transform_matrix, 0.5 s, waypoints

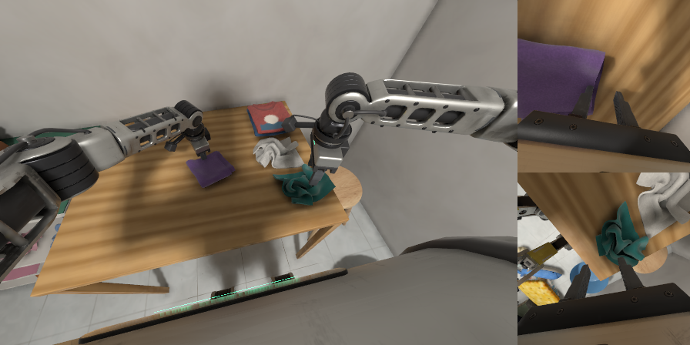R 339 -210 169, 0 0 -100, 94 -33 0, 51. L 594 111 40, 23 9 -97, 90 35 25, 38. Base. Head -12 55. Camera 110 -15 542, 56 -12 -82, -21 -98 0
right matrix: 0.328 0.945 0.003 0.339 0.945 -0.328 -0.003 -0.210 -0.002 0.003 -1.000 0.169; gripper: 0.051
left matrix: -0.359 0.904 0.234 0.594 0.933 0.347 0.092 0.111 0.002 0.251 -0.968 0.040; gripper: 0.038
base: 0.000 0.000 0.000
head: -0.209 0.960

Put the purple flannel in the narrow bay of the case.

left matrix: -0.358 0.901 0.245 0.589 0.934 0.346 0.094 0.119 0.000 0.262 -0.965 0.086; gripper: 0.042
